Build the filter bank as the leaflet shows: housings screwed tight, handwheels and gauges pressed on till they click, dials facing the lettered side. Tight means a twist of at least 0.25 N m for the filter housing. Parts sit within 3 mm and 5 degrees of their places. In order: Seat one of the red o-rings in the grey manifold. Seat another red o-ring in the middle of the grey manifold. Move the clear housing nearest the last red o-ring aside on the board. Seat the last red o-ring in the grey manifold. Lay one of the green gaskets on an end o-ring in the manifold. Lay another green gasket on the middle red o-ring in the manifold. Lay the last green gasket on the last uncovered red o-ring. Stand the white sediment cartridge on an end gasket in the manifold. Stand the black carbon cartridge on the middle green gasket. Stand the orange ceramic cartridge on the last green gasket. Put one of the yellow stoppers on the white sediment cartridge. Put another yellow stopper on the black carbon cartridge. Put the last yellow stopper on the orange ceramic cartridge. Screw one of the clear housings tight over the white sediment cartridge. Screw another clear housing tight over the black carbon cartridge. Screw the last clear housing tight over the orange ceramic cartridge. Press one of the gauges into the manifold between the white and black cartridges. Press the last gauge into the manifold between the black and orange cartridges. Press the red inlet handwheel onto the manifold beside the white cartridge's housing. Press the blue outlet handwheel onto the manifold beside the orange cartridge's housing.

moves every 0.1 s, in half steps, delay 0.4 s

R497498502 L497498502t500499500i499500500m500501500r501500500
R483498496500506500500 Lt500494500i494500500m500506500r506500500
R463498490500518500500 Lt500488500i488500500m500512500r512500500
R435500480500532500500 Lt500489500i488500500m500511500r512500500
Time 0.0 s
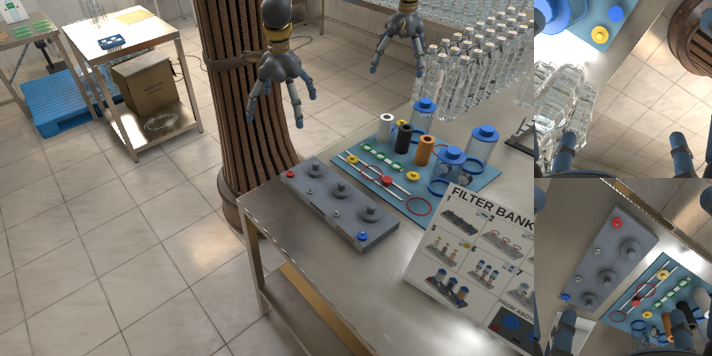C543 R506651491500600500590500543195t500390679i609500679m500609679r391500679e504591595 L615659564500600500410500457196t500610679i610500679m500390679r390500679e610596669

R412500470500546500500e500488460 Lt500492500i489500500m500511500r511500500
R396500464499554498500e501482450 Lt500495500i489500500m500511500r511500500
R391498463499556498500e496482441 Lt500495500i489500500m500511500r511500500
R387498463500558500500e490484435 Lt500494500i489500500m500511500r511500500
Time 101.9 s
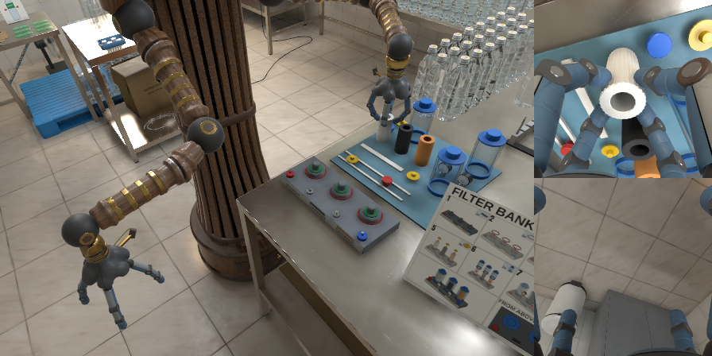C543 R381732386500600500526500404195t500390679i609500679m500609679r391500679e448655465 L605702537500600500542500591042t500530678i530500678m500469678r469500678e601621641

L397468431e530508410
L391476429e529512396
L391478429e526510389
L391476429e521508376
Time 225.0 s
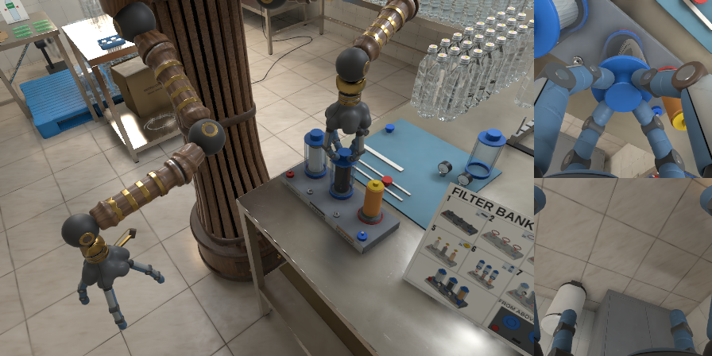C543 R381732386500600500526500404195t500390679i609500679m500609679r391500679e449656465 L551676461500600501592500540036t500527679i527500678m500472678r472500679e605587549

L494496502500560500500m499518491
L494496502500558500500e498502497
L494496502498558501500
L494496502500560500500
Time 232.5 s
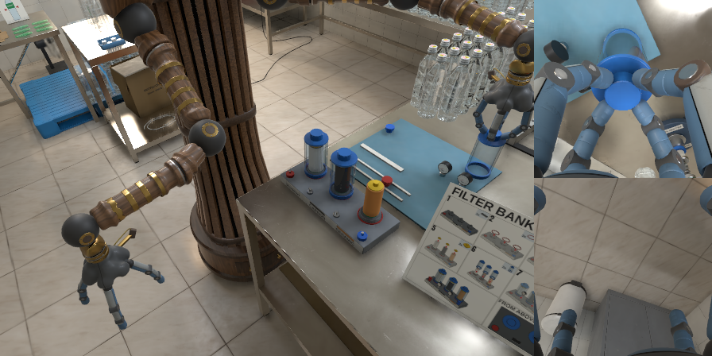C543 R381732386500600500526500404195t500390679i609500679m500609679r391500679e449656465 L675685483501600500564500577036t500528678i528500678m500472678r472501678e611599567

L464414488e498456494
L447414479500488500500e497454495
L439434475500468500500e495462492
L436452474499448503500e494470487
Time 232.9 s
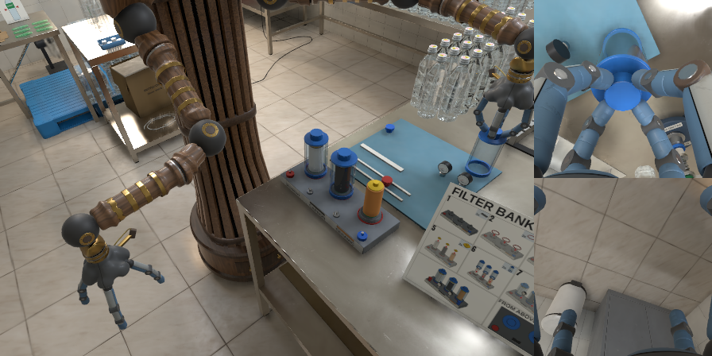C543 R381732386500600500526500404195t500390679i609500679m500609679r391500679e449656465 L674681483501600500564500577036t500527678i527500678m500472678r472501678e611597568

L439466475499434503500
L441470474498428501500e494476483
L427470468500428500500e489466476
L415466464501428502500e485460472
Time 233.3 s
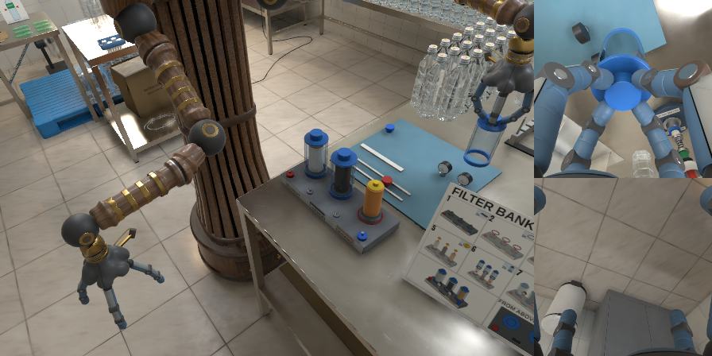C543 R380732386500600500526500404195t500390679i609500679m500609679r391500679e449656465 L665665479502600500555499584036t500527678i527499678m500472678r472501678e612586571

L407466462499430503500e487470468
L407466462498428501500e486472471
L408466459498428501500e484470463
L408464459501428502500i474501486e479472456
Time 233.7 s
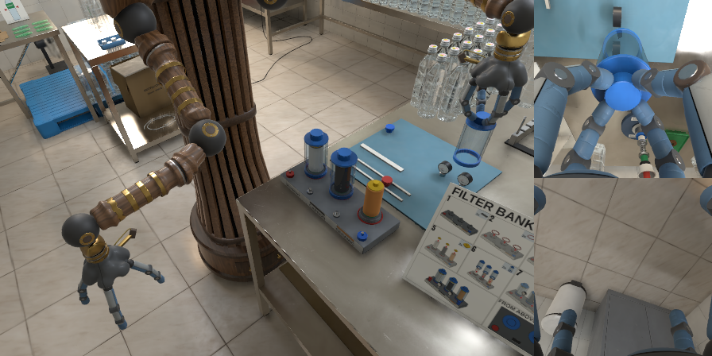C543 R381732386500600500526500404195t500390679i609500679m500609679r391500679e449656465 L651659472502600500505500600036t500527678i527499678m500472678r472501678e610579570

L407466462501428502500e477470453
L406466460498428501500e476468454
L405464458498426501500e472468452
L402464458498424501500e468468447
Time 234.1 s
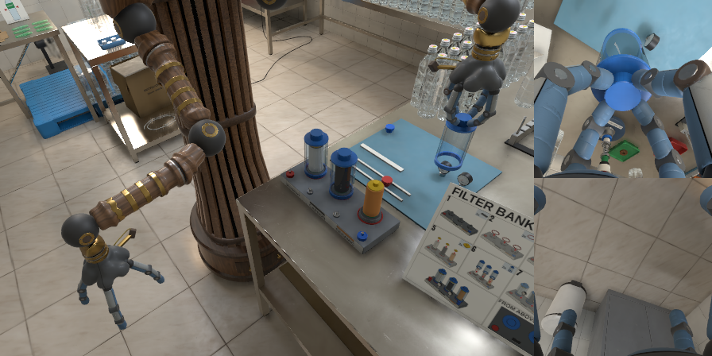C543 R380732386500600500526500404195t500390679i609500679m500609679r391500679e449656465 L631653463501600500451501587036t500527678i527499678m500472678r472501678e607570565

L402464458500424500500e466470446
L402464461500426500500e462470444
L400466459498424501500e457468444
L401464456498422501500e454468442
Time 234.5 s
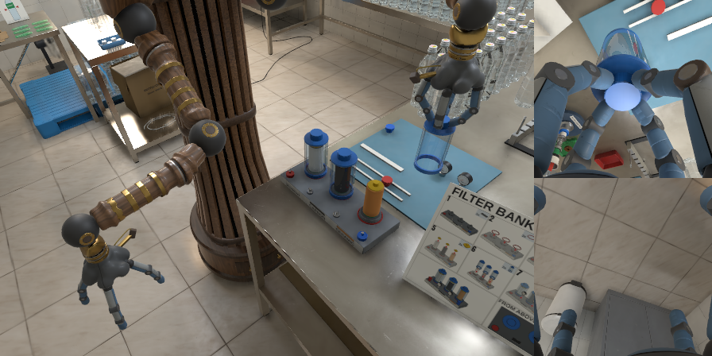C543 R381732386500600500526500404195t500390679i609500679m500609679r391500679e449656465 L611646454501600501412500548036t500527678i527500678m500472678r472501678e602561558

L406466460498424501500e459480443
L420478468500428500500e481518451
L437494476499442503500e500548460
L462516484499470503500e508558469
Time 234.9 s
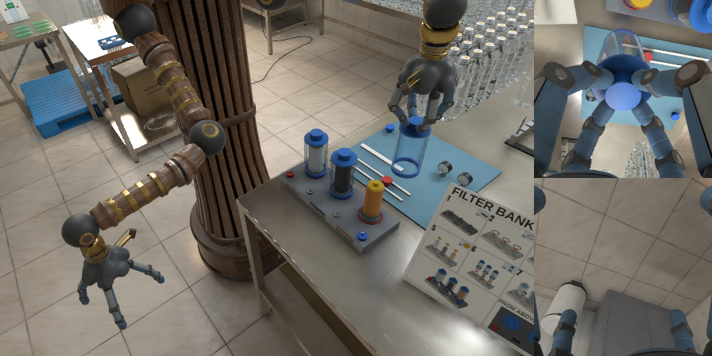C543 R380732386500600500526500404195t500390679i609500679m500609679r391500679e449656465 L590639444501600501400501491036t500527678i527500678m500472678r472501678e594552547

L479526492e508552476
Le505532485
L495500503
hold
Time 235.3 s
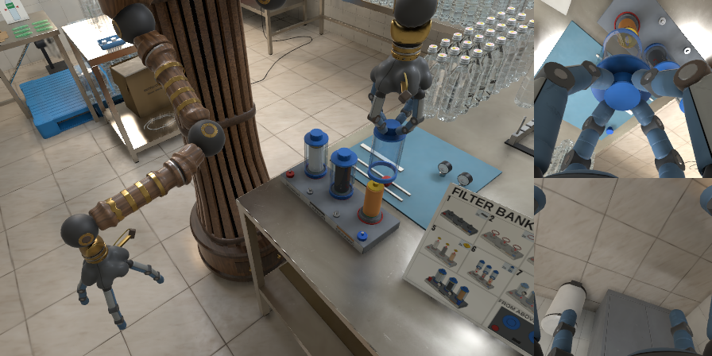C543 R380732386500600500526500404195t500390679i609500679m500609679r391500679e449656465 L572635436500600501419500442036t500527678i527500678m500472678r472501678e589553539

L498496504
Li475502486
hold
L501498502
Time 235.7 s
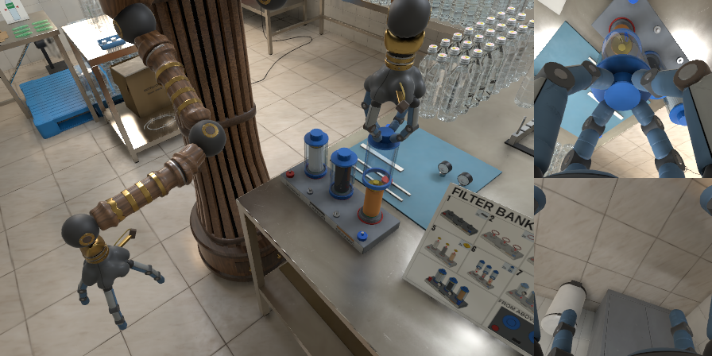C543 R381732386500600500526500404195t500390679i609500679m500609679r391500679e449656465 L570639434499600501421500439036t500527678i527500678m500472678r472501678e591558537

L502498503
hold
hold
hold
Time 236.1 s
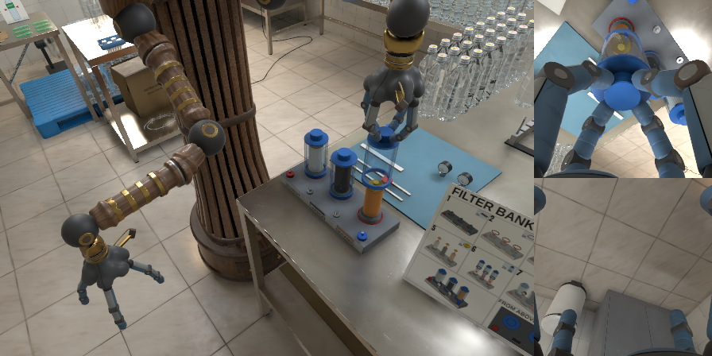C543 R380732386500600500526500404195t500390679i609500679m500609679r391500679e449656465 L570639434499600501421500439036t500527678i527500678m500472678r472501678e591559537

L497500502499500498500
L494506502
L495518503
L497532502
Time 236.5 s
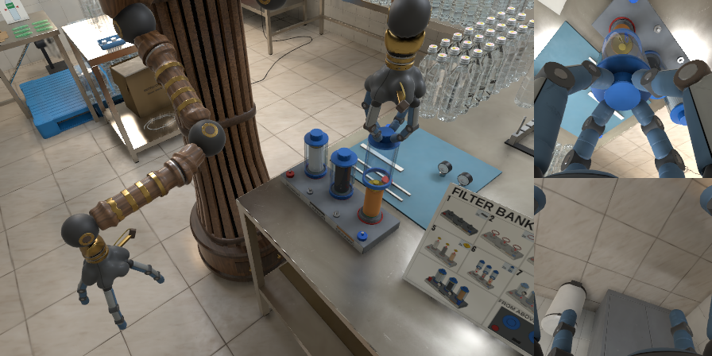C543 R380732386500600500526500404195t500390679i609500679m500609679r391500679e449656465 L570639435499600501420500439036t500527678i527500678m500472678r472501678e591559537

L499546503
L499556503e503534486
L499566503e503536486
L498572504e504542483
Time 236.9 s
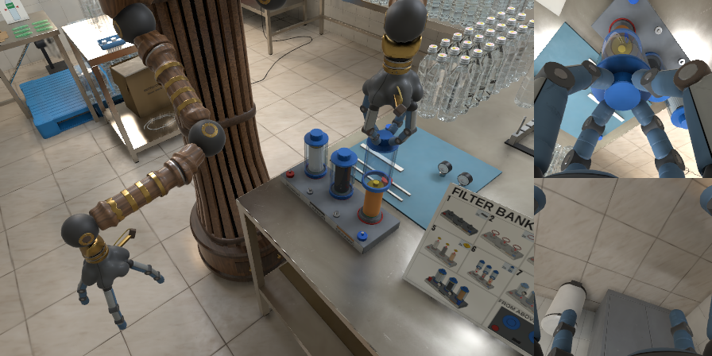C543 R380732386500600500526500404195t500390679i609500679m500609679r391500679e449656465 L570642434500600501420500439036t500527678i527500678m500472678r472501678e591560537

L498574504e504546483
L497568502e502544485
L498554501e500536486
L498536501e500530488
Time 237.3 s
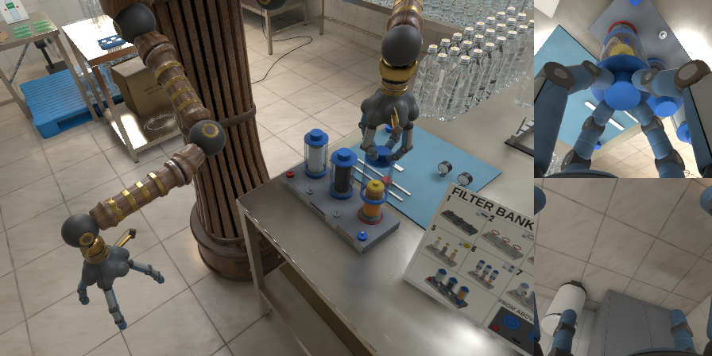C543 R380732386500600500526500404195t500390679i609500679m500609679r391500679e449656465 L570657434500600501421500439036t500527678i527500678m500472678r472501678e593566535

L499524503e499522491
L498518504e497516492
L497508502
L497500502
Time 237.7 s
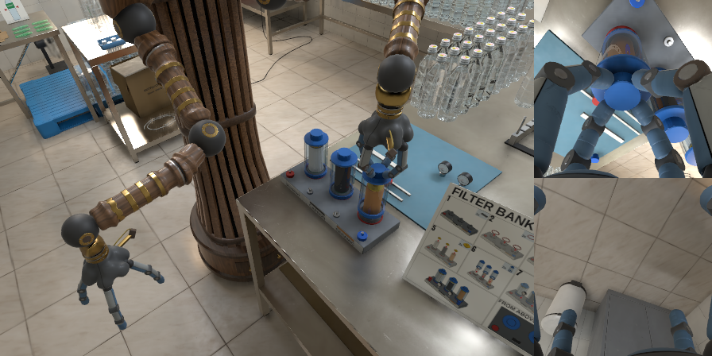C543 R380732386500600500526500404195t500390679i609500679m500609679r391500679e449656465 L570671434500600501421500439036t500527678i527500678m500472678r472501678e594574533

L498498504
hold
L498498504500506500500t500485492i476502487m500524487r525499486
L498498504500532500500t500487493i480502489m500521489r522499488
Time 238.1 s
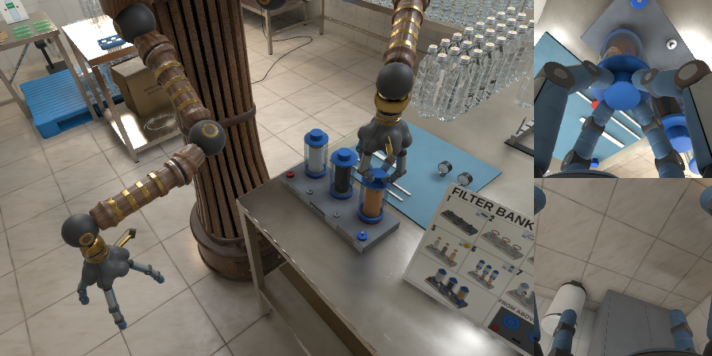C543 R380732386500600500526500404195t500390679i609500679m500609679r391500679e449656465 L570675434500600501421500439036t500527678i528500678m500472678r473501678e594576533

L497498502500562500500t500489494i482502491m500519490r519499490
L497498502500582500500t500490495i484502492m500517492r517499491e511566498
L498498504500590500500m500516492r516499492e513576501
L498498504498592501500t500491496i485502493m500515493
L497498502500592500500i486502493m499514493r515499493
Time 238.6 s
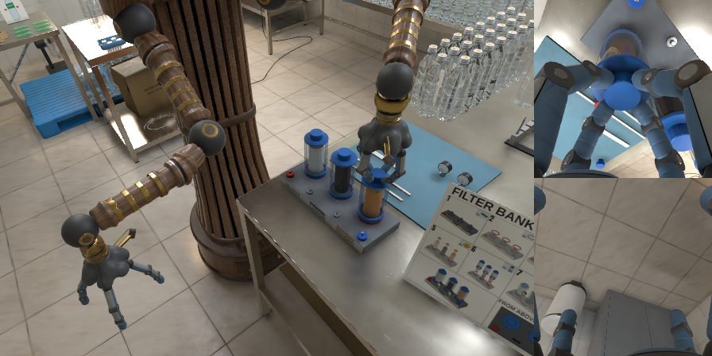C543 R380732386500600500526500404195t500390679i609500679m500609679r391500679e449656465 L570675434500600501411500453036t500527678i528500678m500472678r472501678e595578533

L497500502500592500500t500491496r514499493e494516487
L497498502500592500500i487501494m499513494
L497498502500592500500t500492496m500513494e496508493
L497498502500592500500
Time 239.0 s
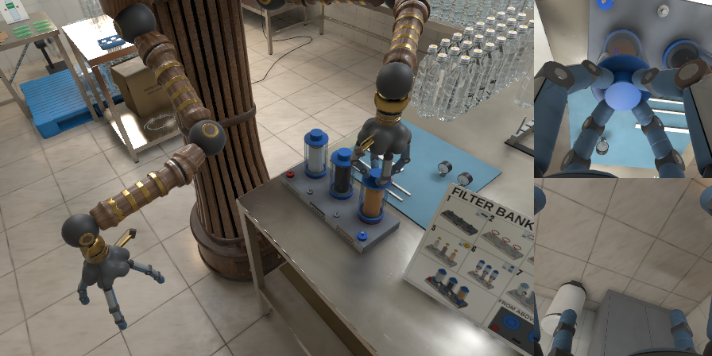C543 R381732386500600500526500404195t500390679i609500679m500609679r391500679e449656465 L570675435500600500401500511036t500528678i528500678m501472678r472501678e597588535

L497498502500592500500r514499494e497512495
L497498502500592500500
L497500502500592500500e496508493
L497500502500592500500
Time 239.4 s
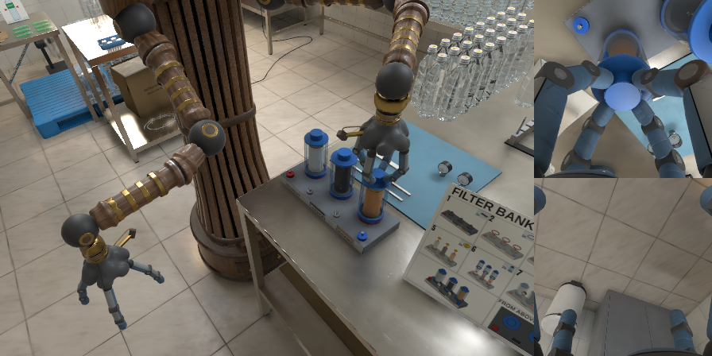C543 R380732386500600500526500404195t500390679i609500679m500609679r391500679e449656465 L570675434500600500432500573037t500528678i528500678m500472678r472501678e597590535

L497498502500592500500e497512495
L497498502500592500500i488502494e497510495
L497500502500592500500
L497498502500592500500e496506493
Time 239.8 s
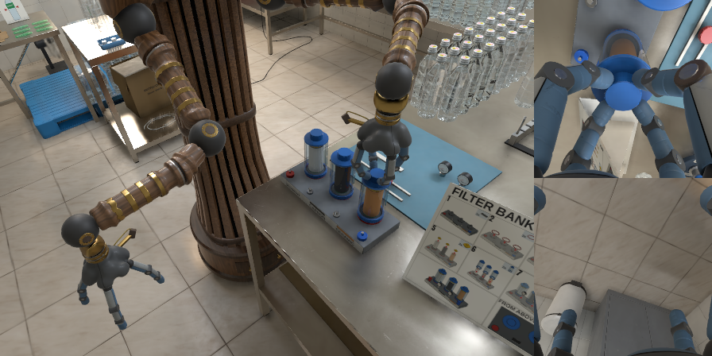C543 R380732386500600500526500404195t500390679i609500679m500609679r391500679e449656465 L570675434500600500496500600037t500528678i528500678m500472678r472501678e598591535

L497498502500592500500
L497498502500592500500e497512495
L497498502500592500500e496506493
L497498502500592500500
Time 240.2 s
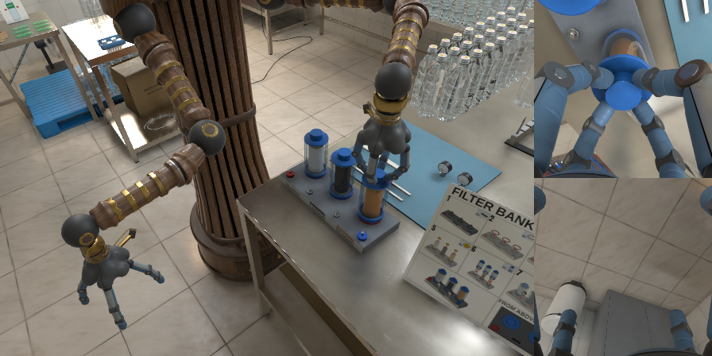C543 R380732386500600500526500404195t500390679i609500679m500609679r391500679e449656465 L570675434500600500562500578037t500528678i528500678m500472678r472501678e598593535

L497498502500592500500e496508493
L499500503500592500500
L498498504500592500500e496506493
Re496496498 L497498502500592500500
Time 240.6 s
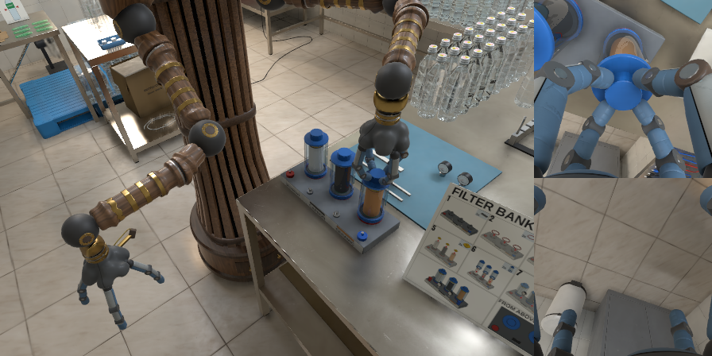C543 R380732386500600500526500404195t500390679i609500679m500609679r391500679e449656465 L570675434500600500598500519037t500528678i528500678m500472678r472501678e598593535

L497498502500592500500i488501495m501511495
L497500502500592500500
L497498502500592500500e495510492
L498498501500588500500
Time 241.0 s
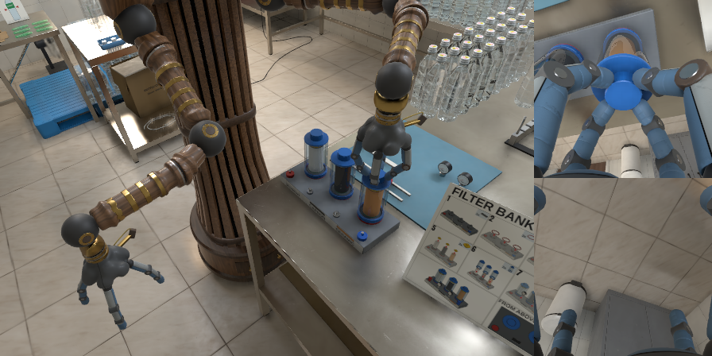C543 R380732386500600500526500404195t500390679i609500679m500609679r391500679e449657465 L570675434500600499587500450037t500528678i528501678m500472678r472501678e598594536

L498500501500580500500e495506492
L498498504500558500500
L497498502500528500500i487501494m499512494r513499494
hold
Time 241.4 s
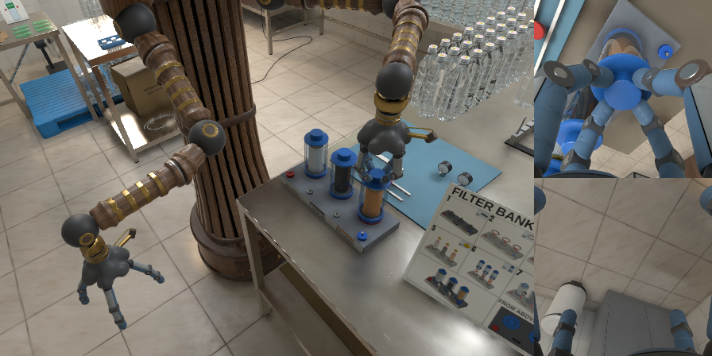C543 R380732386500600500526500404195t500390679i609500679m500609679r391500679e449656465 L570675434500600500533500406037t500528678i529501678m501472678r472501678e598595535

hold
L498496501500500500500
hold
hold
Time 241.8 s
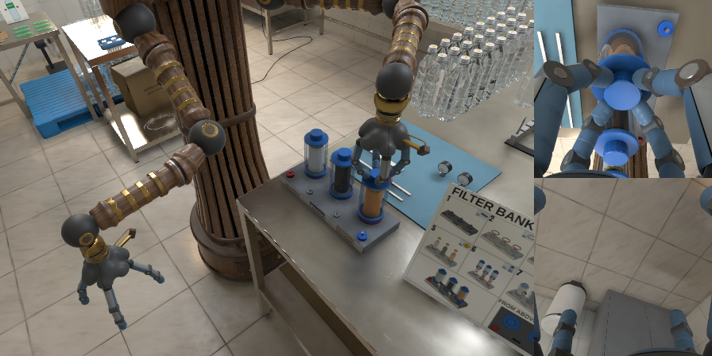C543 R380732386500600500526500404195t500390679i609500679m500609679r391500679e449656465 L570675434500600500490500400037t500528678i529501678m501472678r472501678e598595535

hold
L498498504500498500500t500493497i489501495m499510495r511500495
L498500504t500497499i495500498m500504498r505500498
L497500502500498500500t500501500i500499500m500499500r499500500
L497500502500492500500i501500500m500499500r499500500
L499500503500468500500t500502500i502500500m500498500r498500500
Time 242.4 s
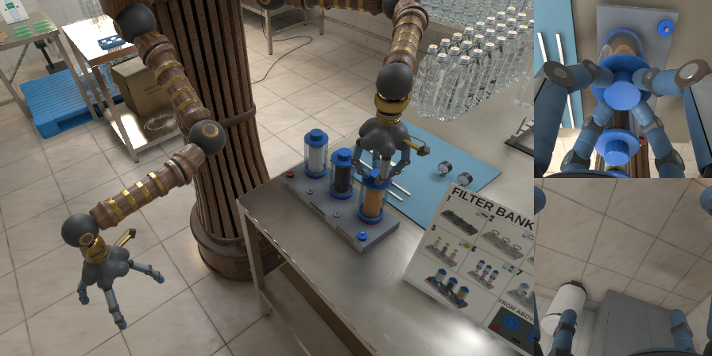C543 R380732386500600500526500404195t500390679i609500679m500609679r391500679e449656465 L570675434500600500490500400037t500528678i529501678m501472678r472501678e598595535

L499500503500442500500t500502500i502500500m499498500r498500500e496502493
L499500503500422500500t500503500i502499500m499497500r497500500
L498498501500412500500i502499500r497500500e495502492
L498498501500408500500t500502500i502499500r497500500
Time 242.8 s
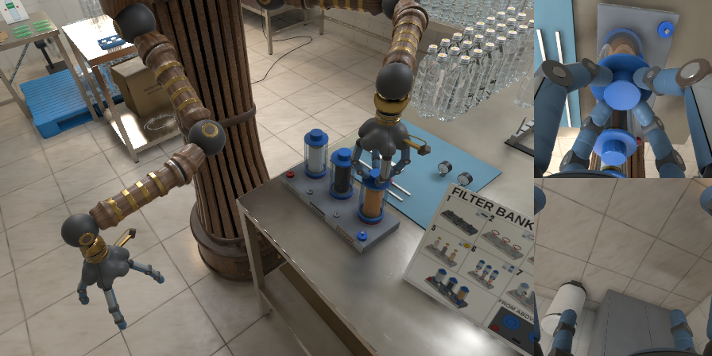C543 R380732386500600500526500404195t500390679i609500679m500609679r391500679e449656465 L570675434500600500497500400040t500530678i530501679m502470678r471500678e598595535

L498496501499406498500i502500500m500498500r497500500e495498492
L498498504500406500500
L499498503500408500500t500501500i501500500m499499500e495498492
L499500503500408500500t500501501m499499501
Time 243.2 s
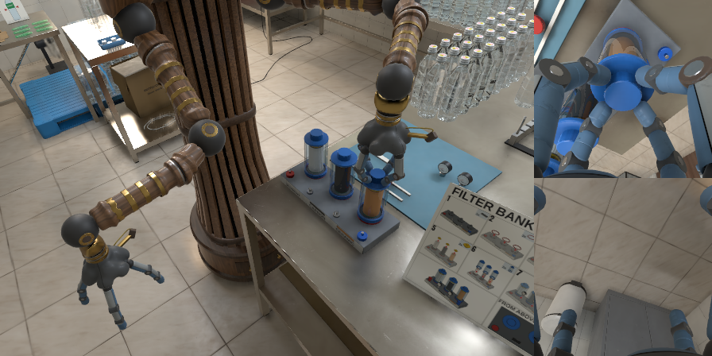C543 R380732386500600500526500404195t500390679i609500679m500609679r391500679e449656465 L570675434499600500554500416046t500533678i533500679m501467678r468500678e598595535

L497498502500406500500e495502492
L498498504500406500500
L499498503500408500500e495500492
L498498501500408500500
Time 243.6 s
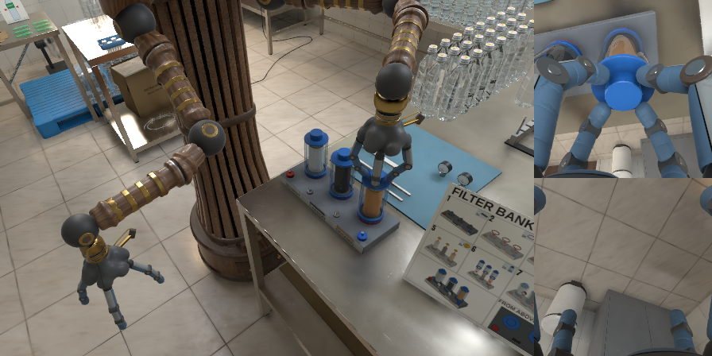C543 R380732386500600500526500404195t500390679i609500679m500609679r391500679e449656465 L570675434500600499596500473049t500534678i534500679m500466678r466500678e598594536

L498498501500408500500e492494488
L497498502500408500500
L498496501500406500500e494500490
L499498503500406500500
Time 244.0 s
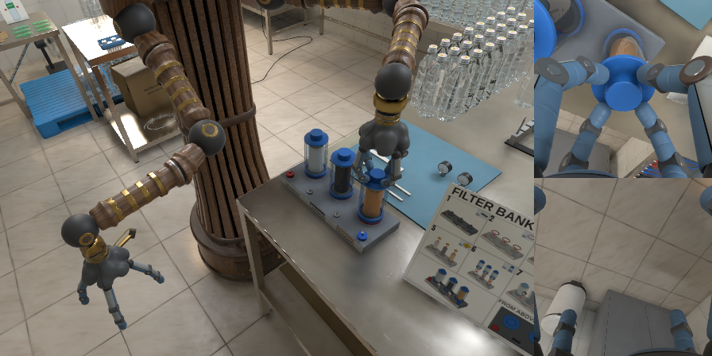C543 R380732386500600500526500404195t500390679i609500679m500609679r391500679e449656465 L570675435500600499590500543050t500535679i534500679m500465679r465500678e598594536

L499498503500408500500e494498490
L499498503500408500500
L498496501500408500500e494502490
L497500502498408501500e496500493
